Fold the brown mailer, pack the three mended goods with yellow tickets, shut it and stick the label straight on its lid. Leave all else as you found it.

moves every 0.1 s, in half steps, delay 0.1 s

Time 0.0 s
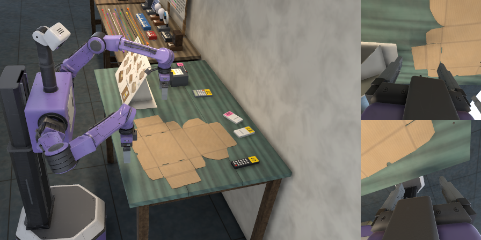C536 R457781563500600500513500401094e407729495 L495764667500600500513500401094e412701678

hold
B500500498
B500500492
B500500483
B500500474
B500500466
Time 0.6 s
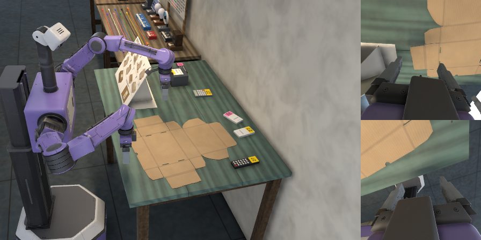C536 R456781561500600500511500401094e405729494 L496764664500600500511500401094e413701676

R498500498 L500500496 B500500458
R498500498 B500500450
B500500443
B500500437
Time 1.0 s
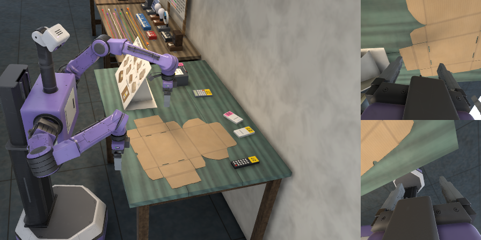C536 R449781549500600500500500400094e390729489 L500764648500600500500500400094e419701669

L500498498 B500500431
B500500426
B500500421
R498500498 L500500498 B500500417
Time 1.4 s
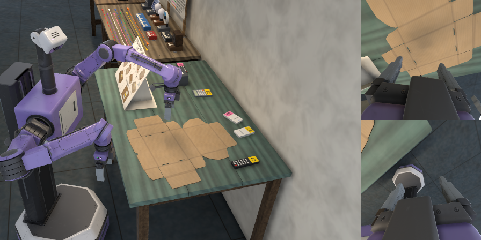C536 R435781532500600500481500402094e366729484 L503764619500600500481500402094e428702655

B500500414
B500500412
B500500411
R500498500 B500500410
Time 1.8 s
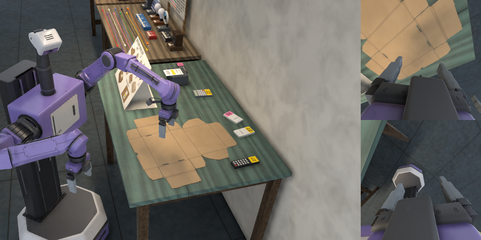C536 R412782515500600500458500409094e334729485 L500764583500600500458500409094e436702636

B500500411
B500500412
B500500414
B500500417
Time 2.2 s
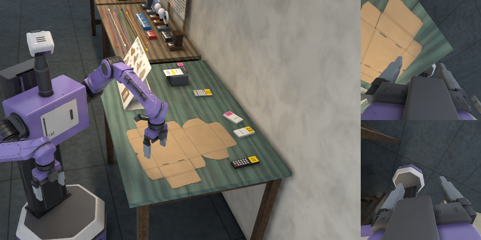C536 R385781503500600500437500422094e302729494 L487764547500600500437500422094e438702615

B500500421
B500500426
B500500431
B500500437
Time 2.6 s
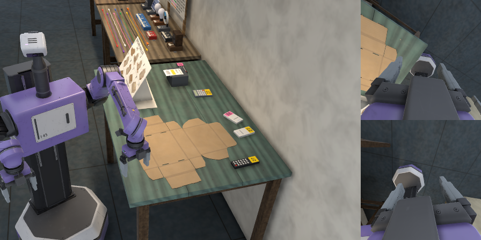C536 R359781498500600500421500438094e276729508 L468764519500600500421500438094e436702596

R502500502 B500500443
L502500502 B500500451
B500500459
B500500467
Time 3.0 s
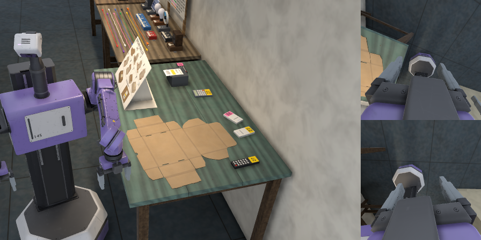C536 R340781499500600500412500452094e259729522 L450764501500600500412500452094e431702582

L502500502 B500500474
R502500500 L502500502 B500500483
R504500500 L502500504 B500500492
B505500498
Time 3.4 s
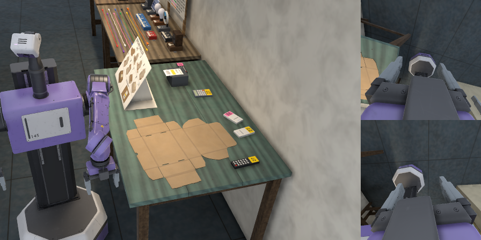C536 R331781500500600500409500459094e252729529 L441764494500600500409500459094e428702576

L504500502 B515500501
R502500498 B528500501
B540500501
B551500500
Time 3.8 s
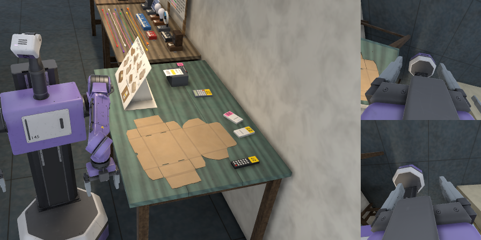C536 R333781496500600499409500459094e255729525 L443764490500600499409500459094e431701572

B559500501
B565500501
B568500501
B569500500
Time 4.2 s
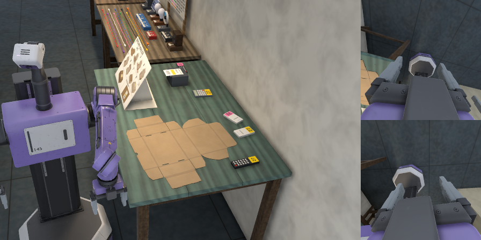C536 R343781475500600500409500459094e264729504 L453764468500600500409500459094e440701551

B567500500
B563500500
L498498502 B556500500
B546500500
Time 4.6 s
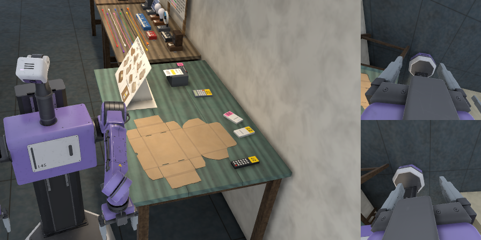C536 R354782450500600500409500459094e275729479 L464765443500600500409500459094e451701526

B534500500
B521500500
B509500501
B502500505
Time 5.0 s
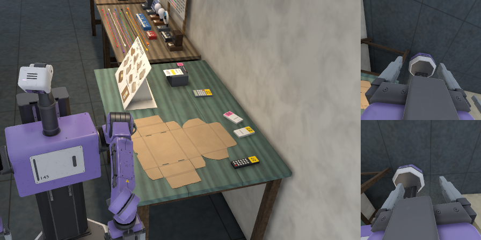C536 R360782436500600500409500459094e281729465 L471765429500600500409500459094e457702512

B499500511
B499500520
L504502500 B500500529
B500500537
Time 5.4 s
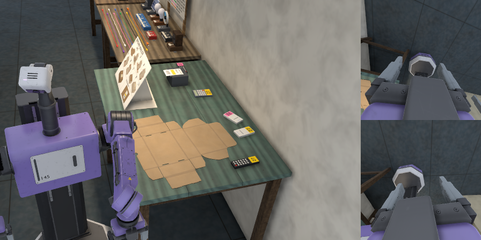C536 R363781435500600500410500457094e284729462 L473764432500600500410500457094e458701514

R504500500 B500500544
B500500551
L500498504 B500500557
L502500502 B500500563
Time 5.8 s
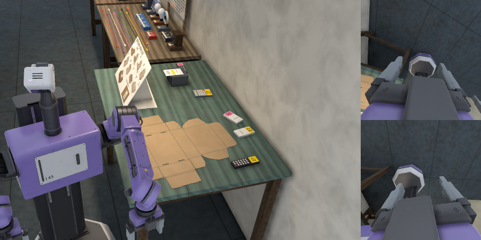C536 R377781434500600500416500446094e295728451 L487764444500600500416500446094e462701524

B500500569
B500500575
L502500502 B500500579
B500500583
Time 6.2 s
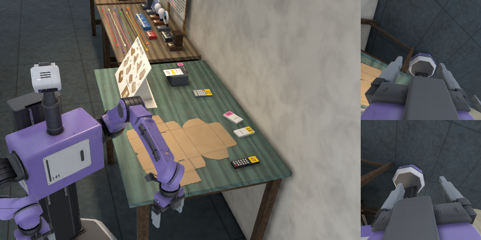C536 R400781435500600500427500431094e316728437 L506764466500600500427500431094e466701540

B500500585
L500500502 B500500588
R500498502 B500500589
B500500590
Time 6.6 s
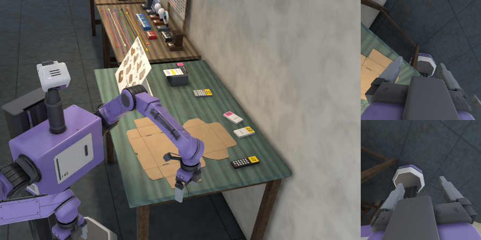C536 R427781443500600500446500416094e345728425 L523764498500600500446500416094e467701560

B500500590
B500500590
B500500588
B500500585
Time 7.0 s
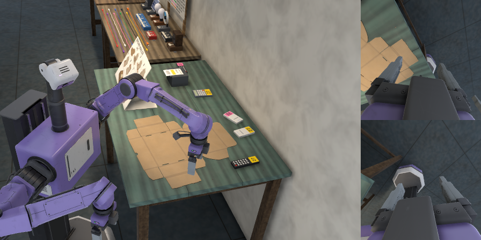C536 R453781458500600500468500405094e378728419 L532764536500600500468500405094e462701581

B500500582
B500500579
B500500574
B500500569
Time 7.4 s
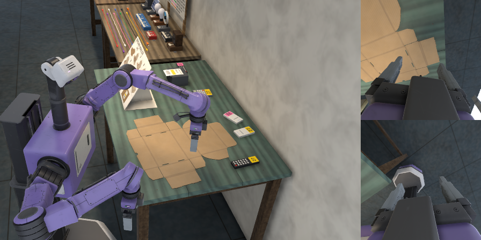C536 R472781477500600500491500400094e409728422 L531764571500600500491500400094e452701599

B500500563
L500498498 B500500557
B500500549
R500500498 B500500542
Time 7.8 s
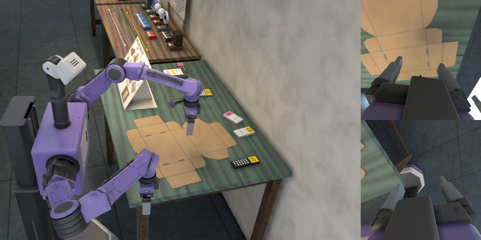C536 R484781495500600500510500400094e432728429 L525764598500600500510500400094e442701611

L500500498 B500500535
B500500527
R498500498 L500500498 B500500519
B500500511
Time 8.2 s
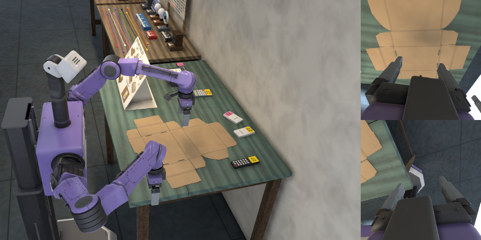C536 R490781506500600500520500402094e444728435 L520764612500600500520500402094e436701617

L502500496
R500500498
hold
hold
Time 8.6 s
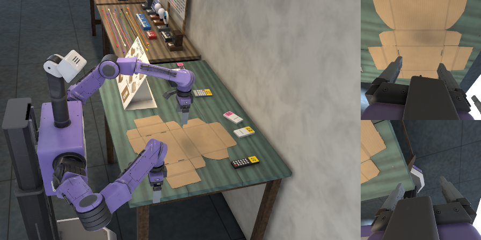C536 R490781508500600500522500402094e446729436 L518764615500600500522500402094e435701618

hold
hold
L496504502500500502500
L489514511498498504500e502502518
L478532524499496510500e501506538
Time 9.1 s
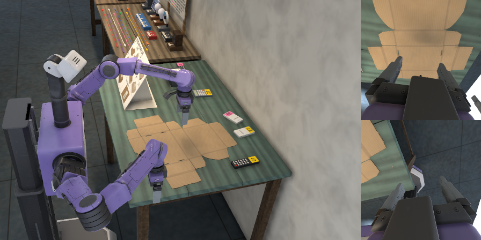C536 R490781508500600500522500402094e446729436 L518765615500600500522500402094e435702618

L465550539497492516500e502510564
L450568551496492520500e502518584
L441578558496490522500e497526605
L433582560498492522500e491538621
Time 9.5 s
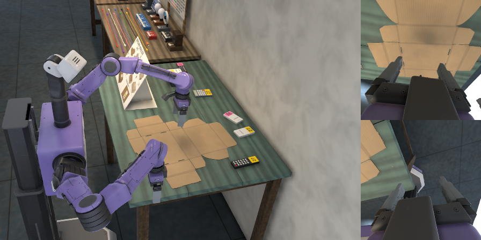C536 R490781508500600500522500402094e446729436 L513773621491600498526501403094e435703626

L431578560500494518500e484548632
L433570560501494512500e474558637
L441560562502494502500e462564636
L451546563503492494500e453570629
